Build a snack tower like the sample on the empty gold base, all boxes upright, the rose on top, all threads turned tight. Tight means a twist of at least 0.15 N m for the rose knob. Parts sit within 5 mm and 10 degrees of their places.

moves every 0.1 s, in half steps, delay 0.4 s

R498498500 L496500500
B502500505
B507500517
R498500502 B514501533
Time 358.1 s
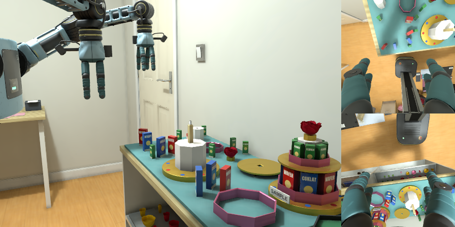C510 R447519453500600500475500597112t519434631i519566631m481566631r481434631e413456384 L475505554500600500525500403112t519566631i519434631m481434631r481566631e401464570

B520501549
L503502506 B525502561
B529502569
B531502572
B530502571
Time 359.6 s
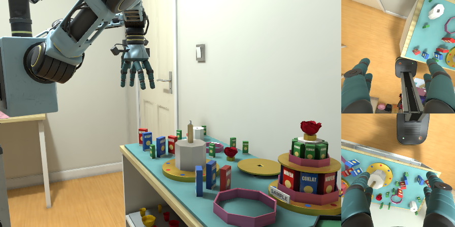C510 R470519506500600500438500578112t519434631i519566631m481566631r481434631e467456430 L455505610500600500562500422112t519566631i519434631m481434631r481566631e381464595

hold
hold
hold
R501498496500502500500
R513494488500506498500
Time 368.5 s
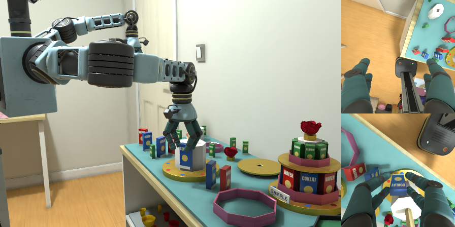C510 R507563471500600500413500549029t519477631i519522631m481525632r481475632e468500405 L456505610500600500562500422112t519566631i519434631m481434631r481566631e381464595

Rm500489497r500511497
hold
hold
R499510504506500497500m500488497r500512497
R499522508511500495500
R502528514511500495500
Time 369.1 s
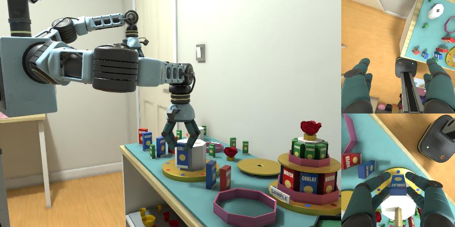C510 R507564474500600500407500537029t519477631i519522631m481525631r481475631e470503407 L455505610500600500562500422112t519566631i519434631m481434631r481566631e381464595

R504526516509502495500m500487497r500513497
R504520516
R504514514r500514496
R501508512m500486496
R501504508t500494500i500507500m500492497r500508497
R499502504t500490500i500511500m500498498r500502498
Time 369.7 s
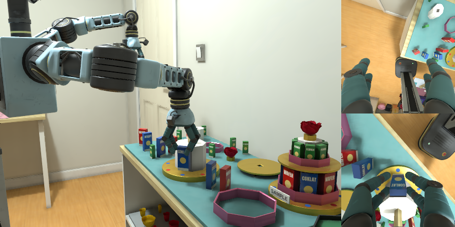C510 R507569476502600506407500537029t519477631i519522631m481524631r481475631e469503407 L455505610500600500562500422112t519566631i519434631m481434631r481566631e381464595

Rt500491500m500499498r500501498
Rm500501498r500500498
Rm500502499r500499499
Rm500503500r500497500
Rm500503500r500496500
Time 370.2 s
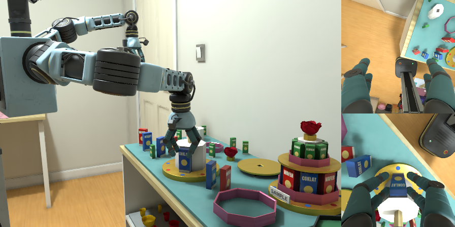C510 R508571478503600506407500538039t519472631i519527631m481525631r481475631e470505408 L456505610500600500562500422112t519566631i519434631m481434631r481566631e381464595

Rm500505501r500495501
Rr500495501
Rm500504501
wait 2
R498488496500498500500
R495476491496498502500
R492454485492498503500
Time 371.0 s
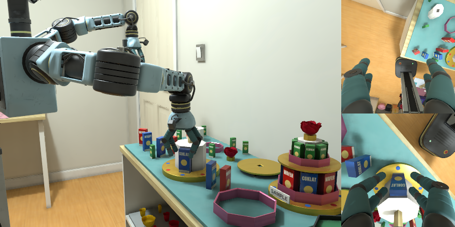C510 R508571478503600506407500538049t519467631i519533631m481533631r481468631e470505408 L455505610500600500562500422112t519566631i519434631m481434631r481566631e381464595

R490440481489504505500
R498444480491522505500
R506460479495544505500
R518478480496566502500
R524490479498582500500
R530498480498590500500
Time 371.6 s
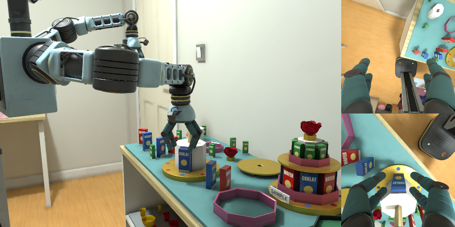C510 R507564476501600502407500538049t519467631i519533631m481533631r481467631e470503407 L455505610500600500562500422112t519566631i519434631m481434631r481566631e381464595

R532502480500592500500
R532504480500592500500
R532506480500592500500
R532508480500592498500
R532508480500592498500
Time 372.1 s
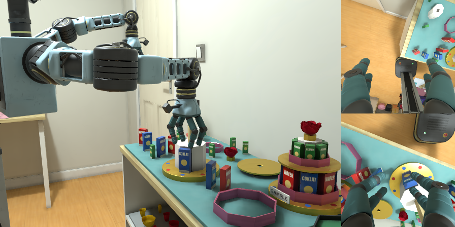C510 R512560472500600500436500577049t519467631i519533631m481533631r481467631e470502407 L456505610500600500562500422112t519566631i519434631m481434631r481566631e381464595

R532510482500592498500
R532512482500592500500
R526516485500584500500
R521518487500572500500
R513516490500554498500
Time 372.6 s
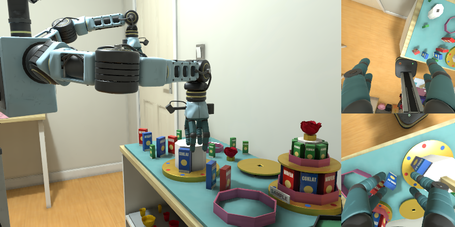C510 R519562468500600500495500600049t519467631i519533631m481533631r481467631e470503408 L456505610500600500562500422112t519566631i519434631m481434631r481566631e381464595

R509512493500540498500
R503508496500524498500
hold
hold
hold
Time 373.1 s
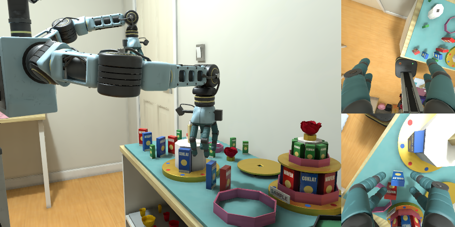C510 R524565465500600500546500589049t519467631i519533631m481533631r481467631e471505409 L456505610500600500562500422112t519566631i519434631m481434631r481566631e381464595

hold
R496510502500498500500e504498503
R497524504
R497536504
R497540504
R496534500t500504500i500494500m500494500r500506500
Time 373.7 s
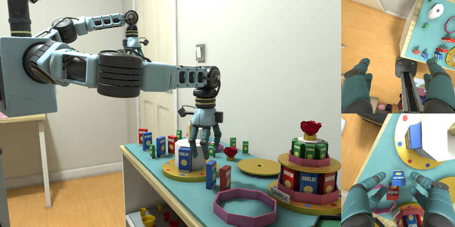C510 R525566465500600500552500585049t519467631i519533631m481533631r481467631e471506409 L455505610500600500562500422112t519566631i519434631m481434631r481566631e381464595

R498526500t500505500i500495500m500495500r500504500
Rt500505500i500495500m500494500r500505500
Rt500505500i500495500m500495500r500504500
Rt500505500i500495500m500495500r500504500
Rt500504500i500495500m500495500r500504500
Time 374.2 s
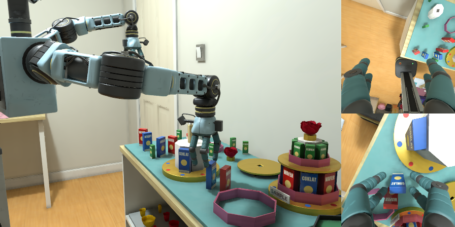C510 R524574465500600500552500586045t519469631i519531631m481531631r481470631e472506410 L456505610500600500562500422112t519566631i519434631m481434631r481566631e381464595

Rt500501500i500498500m500498500r500502500
Rt500504498i500494498m500493498r500507498
Rt500507498i500489497m500488497r500513497
Rt500508497i500488496m500485495r500515496
R496490500m500486496
R494476501t500495502i500507502m500498500r500503500
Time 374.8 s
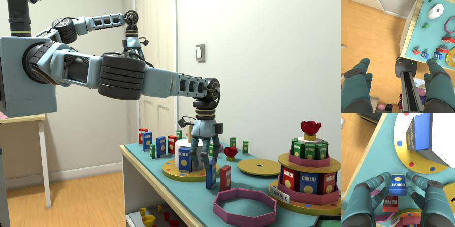C510 R525575465500600500552500586031t519476631i519524631m481525631r481474631e472507411 L455505610500600500562500422112t519566631i519434631m481434631r481566631e381464595

R481450506500498500500r500503501
R463424515500496500500i500509503m500497500
R433408528500494500500m500496500r500505500
R406404540500492500500m500495500r500506499
R385408550500492500500r500506499
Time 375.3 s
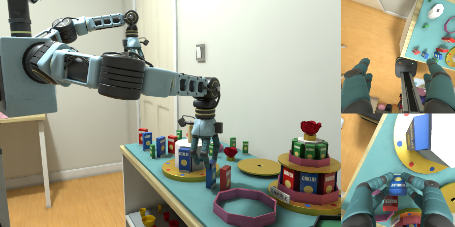C510 R524573465500600500552500586018t519481630i519516629m481525631r481474631e472506410 L456505610500600500562500422112t519566631i519434631m481434631r481566631e381464595

R378414557500492502500m500494499
R393418578500492502500r500507498
R413422599500490502500m500493498
R443438624500490502500m500492498r500508498
R462464638500490502500
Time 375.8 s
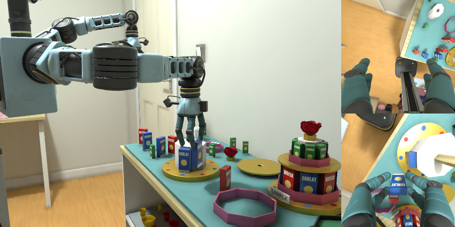C510 R512557471501600500548499588028t519478631i519522631m481525632r481475632e469501407 L455505610500600500562500422112t519566631i519434631m481434631r481566631e381464595

R476514632500490502500m500492498r500508498
R479562611500490500500m500491497e538554598
R485594576500492500500r500509497e515546559
R489602544502494500500m500490497e501538528
R494588519502496500500r500510497e495530509
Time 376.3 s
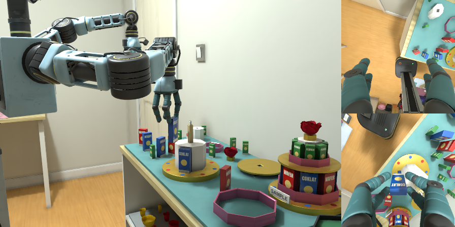C510 R495544493500600500542500591028t519478631i519522631m481525632r481475632e480510424 L456505610500600500562500422112t519566631i519434631m481434631r481566631e381464594

R495568507e494520501
R496542502m500489497r500511497e496512499
Re498506500
R498506500m500488497
Rr500512497
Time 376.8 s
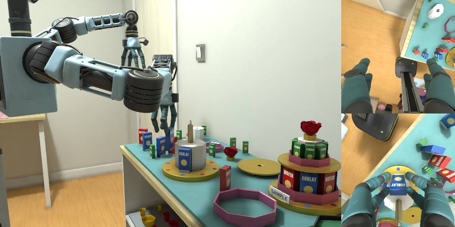C510 R493559506500600500538501592028t519478631i519522631m481525631r481475631e482517432 L455505610500600500562500422112t519566631i519434631m481434631r481566631e381464595

hold
Rm500487497
R500504496498498496500r500513497
R503516492497496492500
R509524489495494489500m500486496
R513528488497496488500r500514496
R515524490
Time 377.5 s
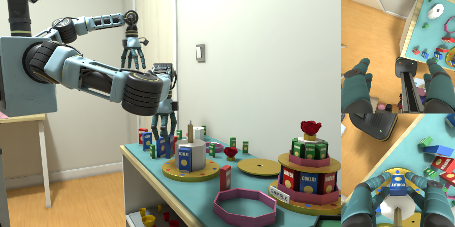C510 R493564506500600500538500593028t519478631i519522631m481525631r481475631e481518431 L455505610500600500562500422112t519566631i519434631m481434631r481566631e381464595

R513518492m500485496r500515496
R509510495
R505506495
R504504498t500489500i500511500m500496497r500504497
Rm500498498r500503497
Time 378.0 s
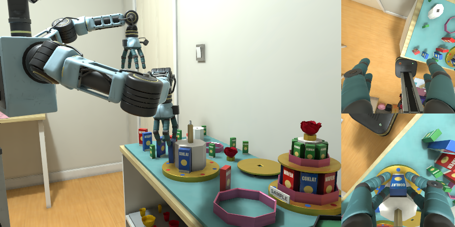C510 R495569505506600498535500594028t519478631i519522631m481524631r481476631e481519430 L455505610500600500562500422112t519566631i519434631m481434631r481566631e381464595

Rm500499498r500501498
Rm500500499r500500499
Rm500501499r500499499
Rm500502500r500498500
Rm500503500r500497500
